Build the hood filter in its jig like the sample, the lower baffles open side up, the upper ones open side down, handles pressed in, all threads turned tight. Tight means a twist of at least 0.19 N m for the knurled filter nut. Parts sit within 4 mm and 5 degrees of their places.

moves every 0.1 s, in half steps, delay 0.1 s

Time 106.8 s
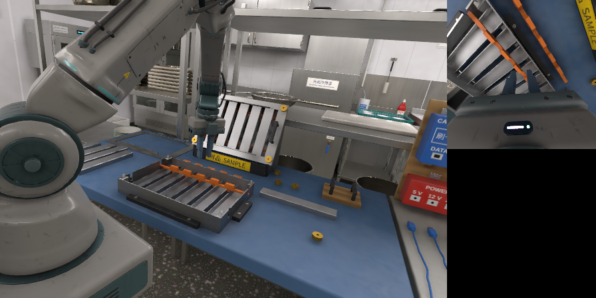C519 R492578445499600499591501542022e488467374

R508488526500600500500
R510490527500600500500
R510488527500600500500e478502522
R508488526502600501500
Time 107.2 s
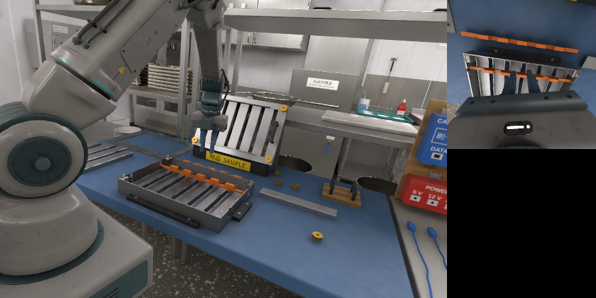C519 R494575450499600500595501469022e481466379

R508490526502598501500
R508488526500598500500
R508488526499600502500
R510488527502598501500
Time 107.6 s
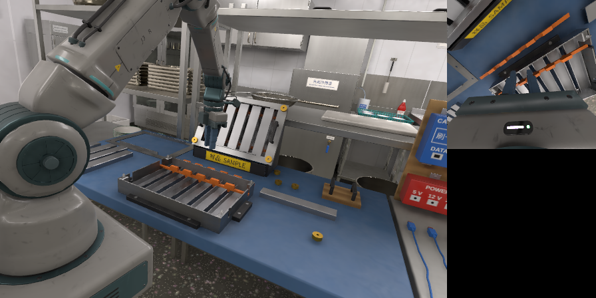C519 R496573456500600501548501412022e476467384

R509490524500594500500
R507490520500582500500
R506492517500568500500
R505494512500548500500
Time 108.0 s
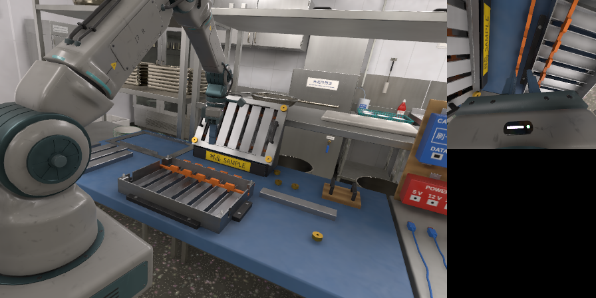C519 R498570461500600501481501402022e470468389

R503498506500530500500
R502498504
R502500501500504500500
hold
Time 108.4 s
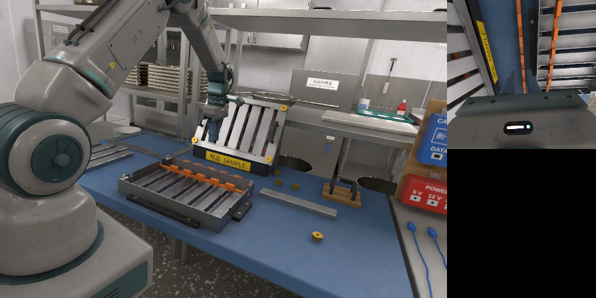C519 R498570463500600500457500410022e468469391

hold
hold
R501524498e512508503
R501552498
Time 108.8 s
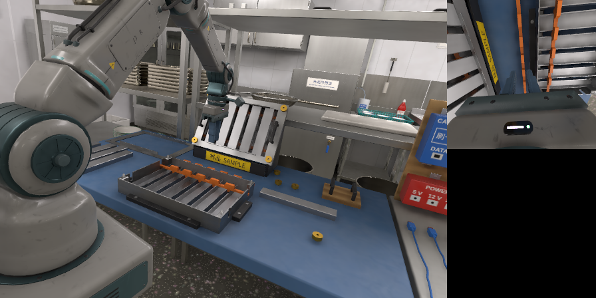C519 R498570463500600500456501410022e468469391

R501580498
R498596499
R498592499
R500578500
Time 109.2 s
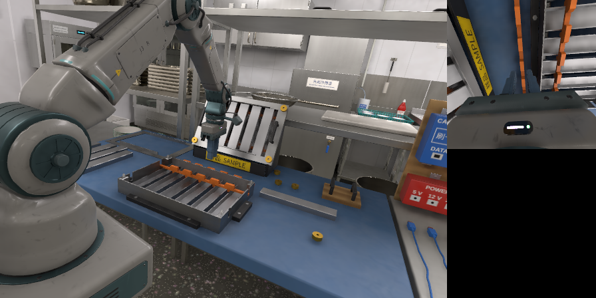C519 R498588463500600500456500410022e472475396

R500554500
R500532500
R501512498
R501504498
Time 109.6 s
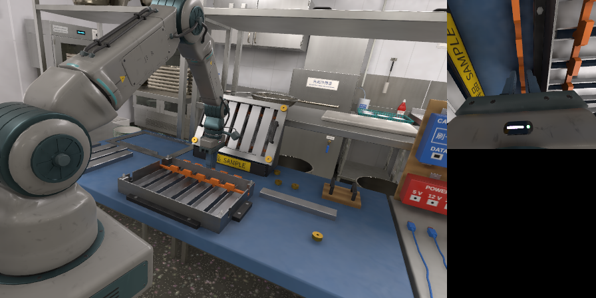C519 R498599463500600500456500410022e473482401

hold
R500500500500500500478
hold
hold
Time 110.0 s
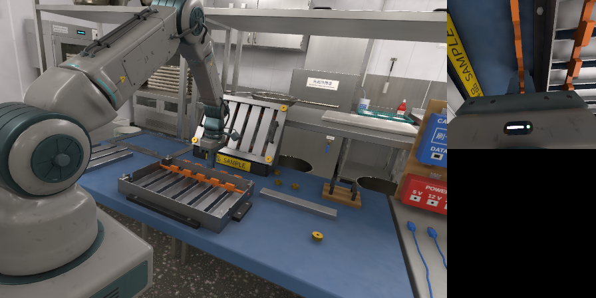C519 R498599463500600500456500410009e473482401

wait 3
R500474500
R500446500
R497418494
R492408482
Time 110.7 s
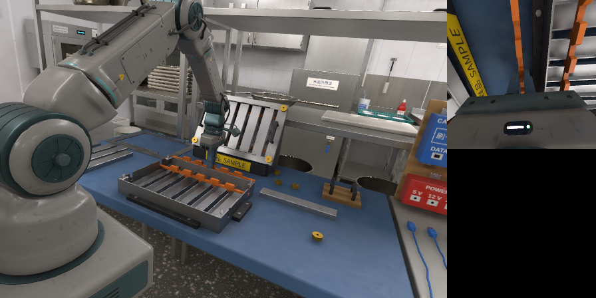C519 R498593463500600500456501410009e472479399

R480430451
R467464418
R460492402e481444438
R458506398
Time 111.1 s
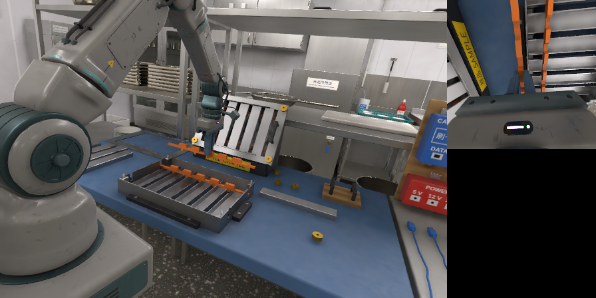C519 R494579453501600501456501410009e467466388

R458512398
R457512400
R457512400
R459510401
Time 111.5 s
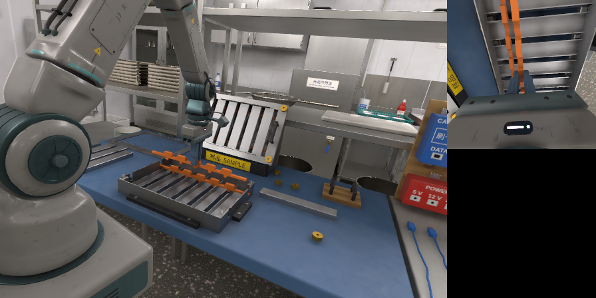C519 R485581431501600501456501410009e463456376

R463508413
R470508429
R480506451
R488504470
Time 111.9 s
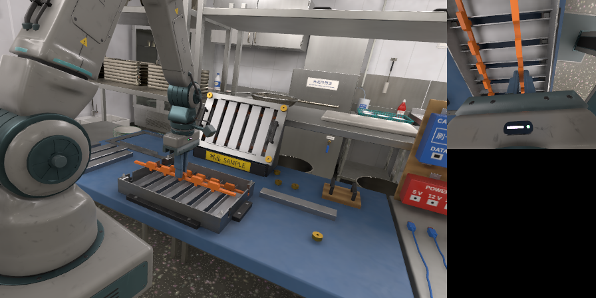C519 R477583412501600501456501410009e458451367

R494502487
R498500496
hold
hold
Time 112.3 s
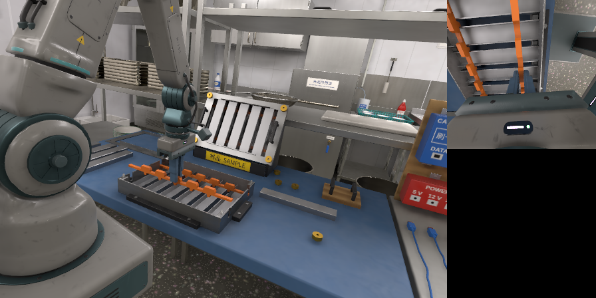C519 R475584408500600500456500410009e457450365

R500512500500502500500
R498524499500504500500
R500526500
R500522500
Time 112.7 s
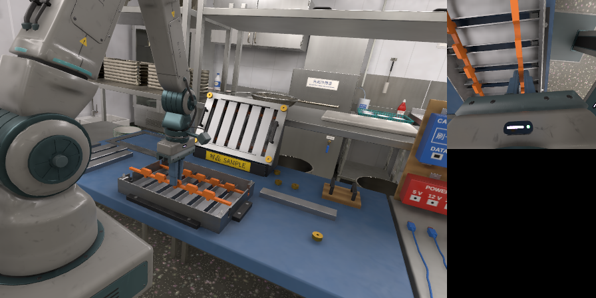C519 R475587408500600500455500411009e458451367

R500520500
R500518500
hold
hold
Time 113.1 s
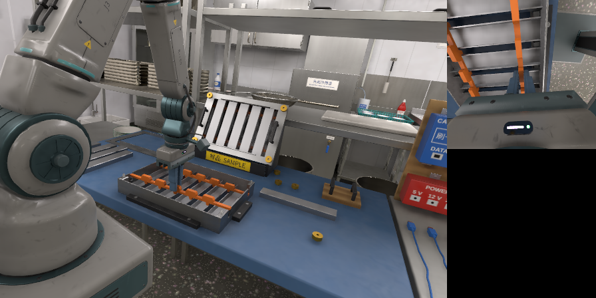C519 R475591408501600500455500411010e459453371

R498500499501500503500
hold
hold
R502502501
R501502503501498503500
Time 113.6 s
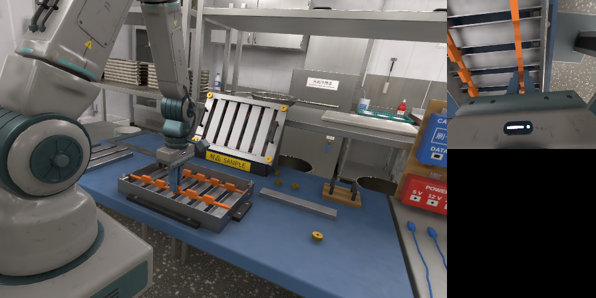C519 R475591407501600500455500411009e459453372

R501502503
hold
R500500500
R499500497500502500500
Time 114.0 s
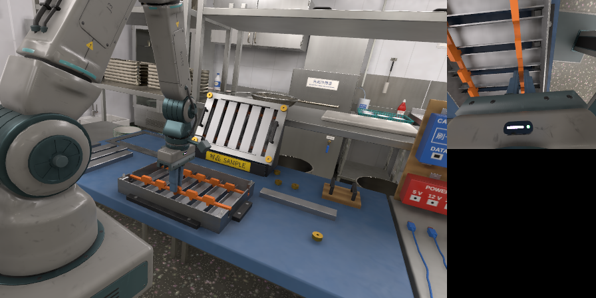C519 R475591408500600500456500410009e460453372

R498500496
R498500496500502500500
hold
hold
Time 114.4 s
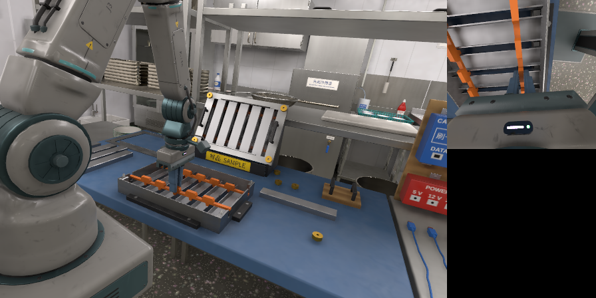C519 R475591408500600500455500411009e460453372

R499502497
R500502500
hold
R500500500500500500500
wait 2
R500510500
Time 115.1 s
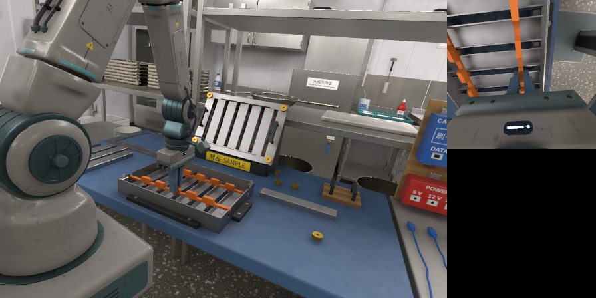C519 R475592408500600500455500411009e460454372

R500518500
R500518500
R500514500
R501508498
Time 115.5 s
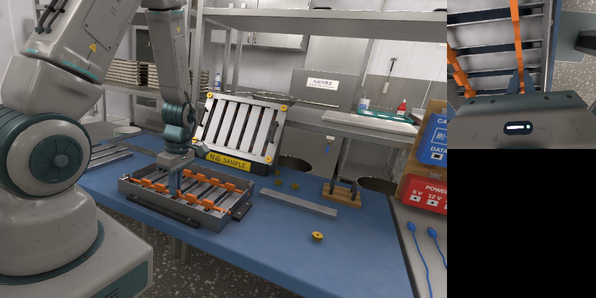C519 R475595408499600500455500411009e462455374

hold
hold
R501502498499500497513
hold
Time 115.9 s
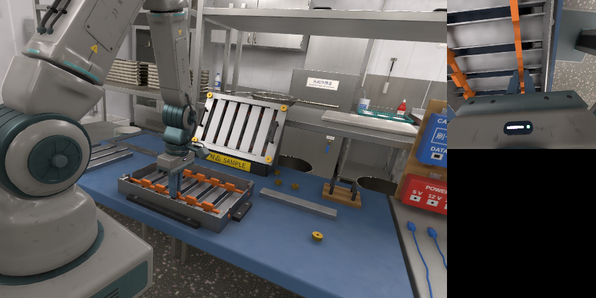C519 R475595408499600501455500411009e462456375

hold
hold
hold
hold
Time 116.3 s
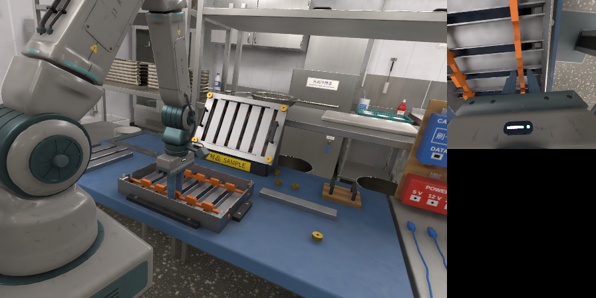C519 R475596407500600500455500411022e462456376

R500476500
R496450502
R479430511500494500500
R459428522500484500500
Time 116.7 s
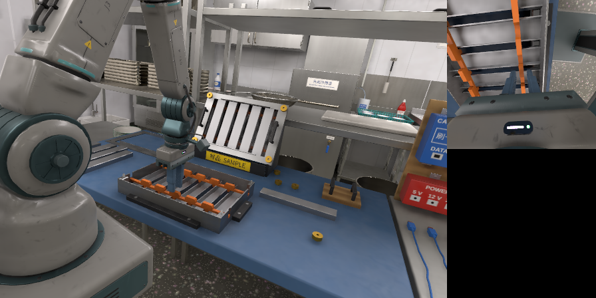C519 R474589408500600500455500411022e459453371

R434452537500474500500
R415482550500468500528e476498509
R405498555497466501500e482508527
R403500554499464502500
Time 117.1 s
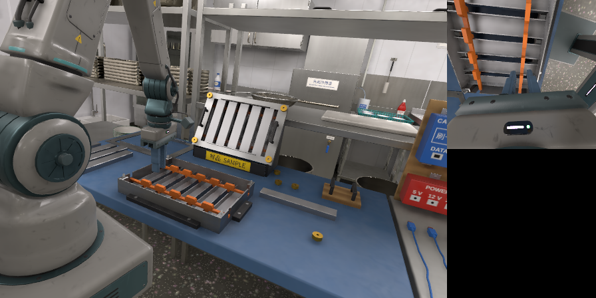C519 R459580417500600500474500403036e451449366

R404500552500464500500
R404500552500464500500
R404500552502464501500
R406500553502464501500
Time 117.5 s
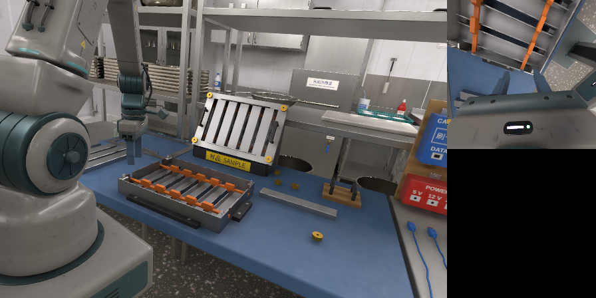C519 R438580428501600500501500400050e446452373

R404498552500466500500
R406500553500466500500
R406500553502464501500
R406500553502464501500
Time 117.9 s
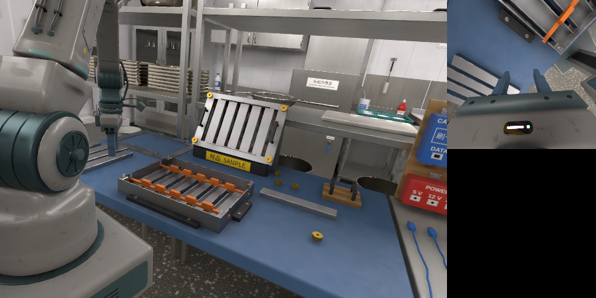C519 R417580440501600500528500404050e439456382

R404498552499464502500
R404498552500464500500e473538549
R406500553502466501500
R407500552502466501500
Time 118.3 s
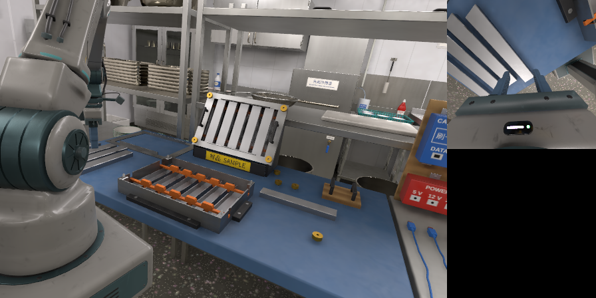C519 R396580451500600500553500415050e433463392

R407500552500464500500
R404498552500464500500
R406498553502464501500
R409500551502466501500
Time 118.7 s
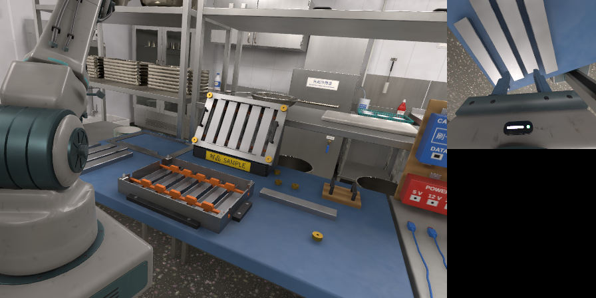C519 R376580463500600500574500432050e424474402

R421500544500470500500
R435500536500476500500
R454500526502484501500
R472500516502490501500
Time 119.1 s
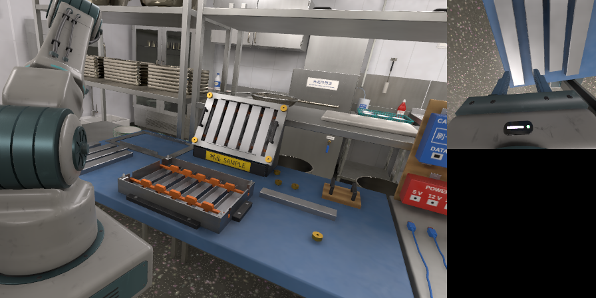C519 R359580472500600499586500449050e413487409

R489498507
hold
hold
hold
R500500500
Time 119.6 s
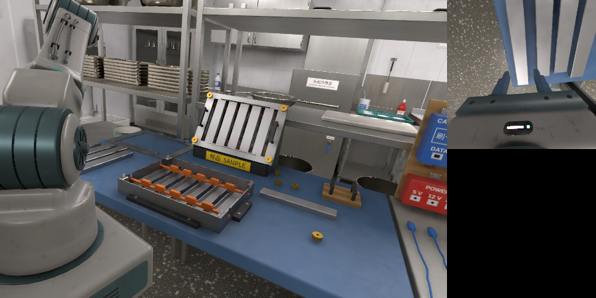C519 R357580473500600500587500452050e411490410

hold
R500502500
R499518502500498500500
R501538503
R500560504500498500500
R501572503e498540520
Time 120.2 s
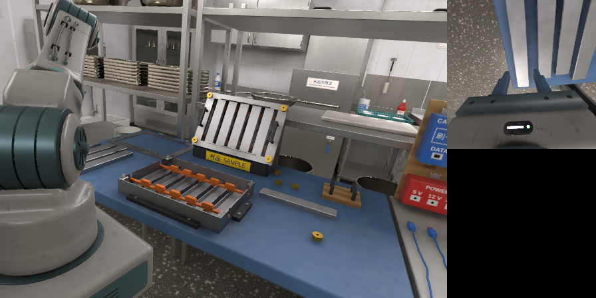C519 R357584474500600500588500452050e410492411

R499568502
R502556501
R500538500
R500524500
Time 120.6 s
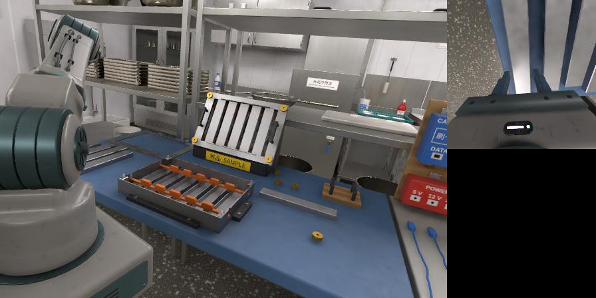C519 R357598474500600500588500453050e409500415

R500510500
hold
hold
R500498500500500500460
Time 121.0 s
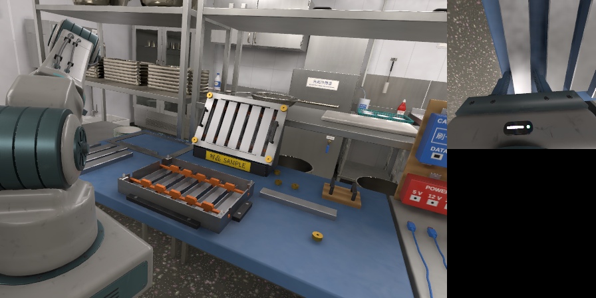C519 R357601474500600500588500453050e409502415

R500500500500500500460
R500500500500500500461
hold
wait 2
R501474498
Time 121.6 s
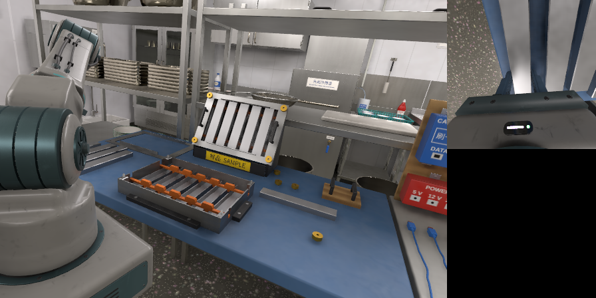C519 R357601474500600500588500453039e409502415

R503446499
R506418497
R517408491
R548426477
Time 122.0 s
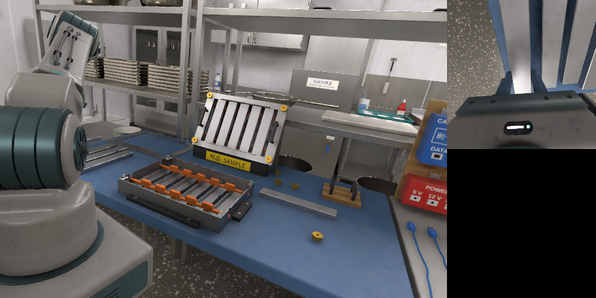C519 R357591474500600500588500453039e410496413

R581456465501498498500
R598482456e571430470
R600496452
R600502452501500498500
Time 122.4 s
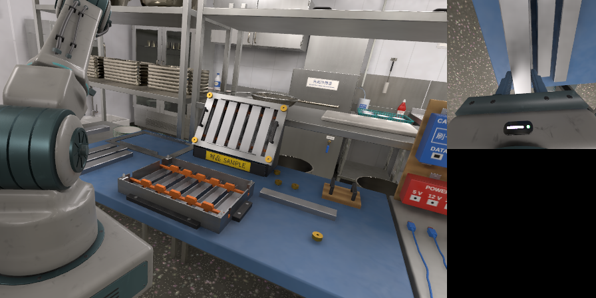C519 R372580467500600501589500454039e422480407

R601502455
R601502455501498498500
R602502453
R602502453501500498500
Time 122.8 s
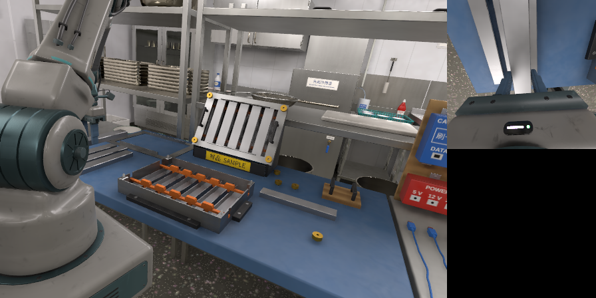C519 R394581457501600502589500454039e434469399

R602502453501500498500e552468459
R602502453501498498500
R602502453
R599502454501500498500
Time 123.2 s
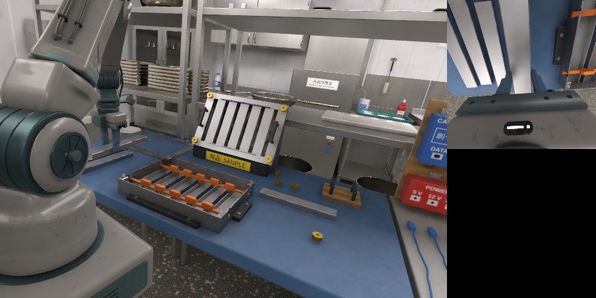C519 R417582447501600503589500455039e446462389

R601502455
R601502455501498498500
R598502456
R586502460
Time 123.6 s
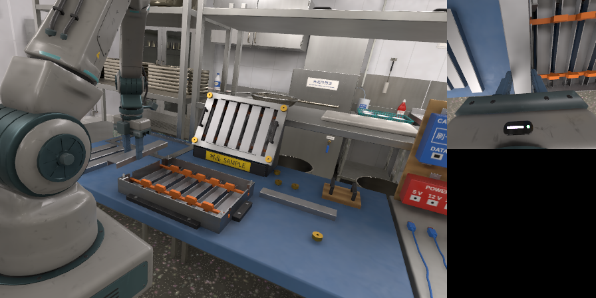C519 R438582437502600504590500456039e454456380

R572500468501500498500
R551500477
R530500485
R513500494
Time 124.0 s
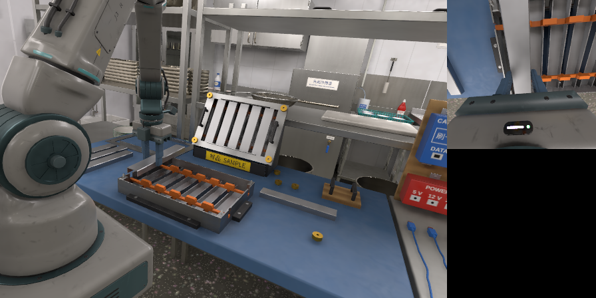C519 R454582430502600505590500456039e460454374

hold
hold
hold
R504514500
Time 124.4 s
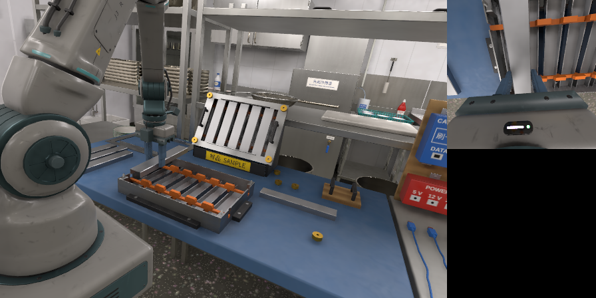C519 R456583429502600504590500456039e460454373

R507526500
R504532500
R499530497e513516522
R497520494e509510512
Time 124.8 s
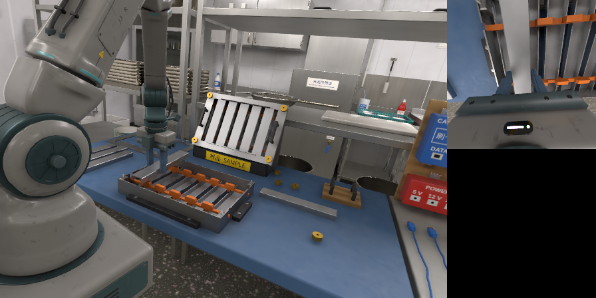C519 R457588429502600504590500456039e462456376

R496510491499500502500e502502504
R497506494498500503500
R498508499495500504500
R502510501494500503500
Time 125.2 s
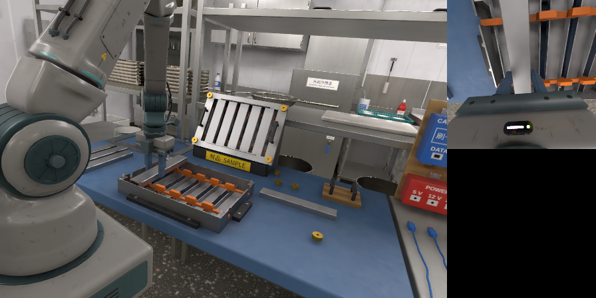C519 R456591428501600503590501456039e463458378

R502512501495500501500
R500514500
R500514500
R500508500
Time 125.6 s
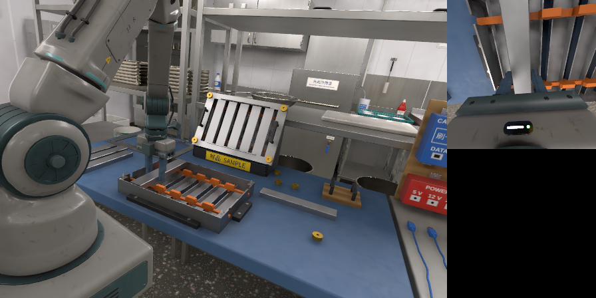C519 R456594428500600500590500456039e465460381

hold
hold
R500500500500500500510
R500500500500500500504
hold
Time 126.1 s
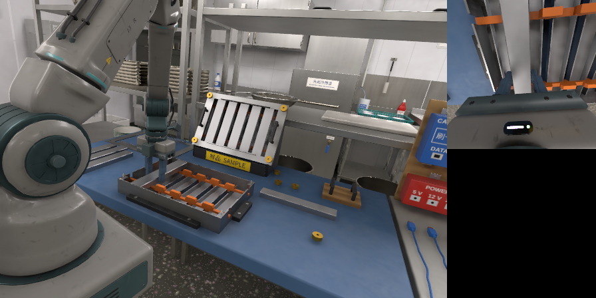C519 R456594428500600500590500456050e465461382

hold
hold
hold
R500476500
R496452502
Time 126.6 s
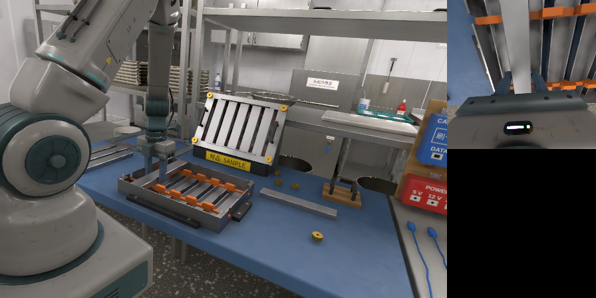C519 R456594428500600500590500456043e465461382

R478436510
R455436522
R429458534
R411484545500502500505
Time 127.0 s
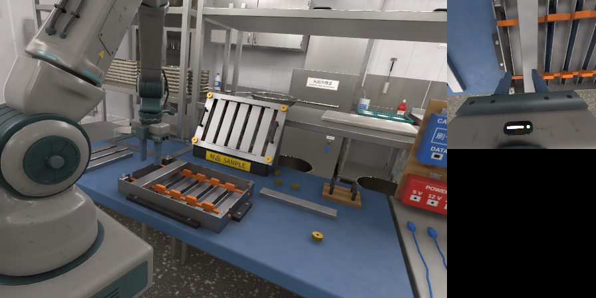C519 R449581432500600500590500456043e462456375

R403498547
R401500546
R402500544e466522545
R403500547
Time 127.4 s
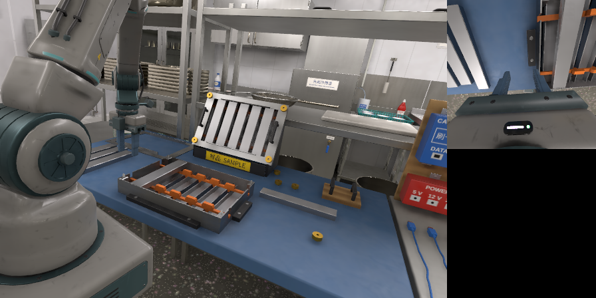C519 R428580441500600500589500455048e453458383

R404500548
R406498544
R419498538
R435500531
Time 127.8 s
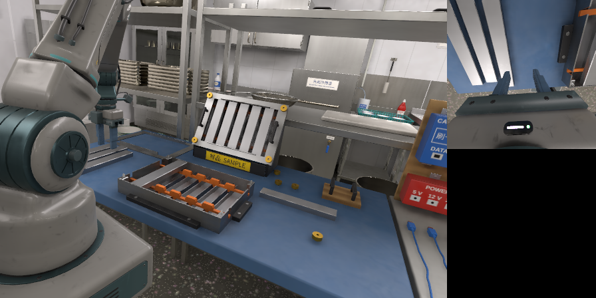C519 R408580451500600500589500455048e444464393

R455500522
R471500513
R487498506
hold
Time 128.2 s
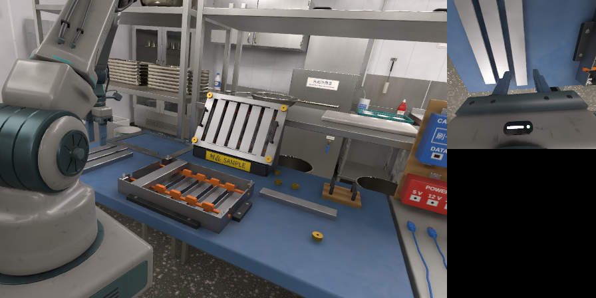C519 R399580455500600500589500455048e438468397

hold
R500518500
R499538502
R498560503
